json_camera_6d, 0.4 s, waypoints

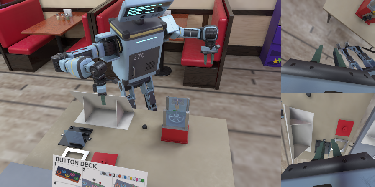R -213 46 1205, 4 84 54, 21 52 -82, 23. L 493 -225 1523, 6 90 44, -99 10 -6, 36. Base. Camera 1074, -5 -81 -58
{"right": {"position": [-0.213, 0.046, 1.205], "rotation": [0.977, -0.145, 0.160, 0.212, 0.524, -0.825], "gripper": 0.023}, "left": {"position": [0.493, -0.225, 1.523], "rotation": [0.099, 0.429, -0.898, -0.993, 0.100, -0.062], "gripper": 0.036}, "base": [0.000, 0.000, 0.000]}

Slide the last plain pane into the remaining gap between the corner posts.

{"right": {"position": [-0.358, 0.068, 1.194], "rotation": [0.993, 0.026, -0.111, -0.106, 0.576, -0.811], "gripper": 0.023}, "left": {"position": [0.493, -0.225, 1.523], "rotation": [0.099, 0.430, -0.898, -0.993, 0.101, -0.062], "gripper": 0.036}, "base": [0.000, 0.000, 0.000]}
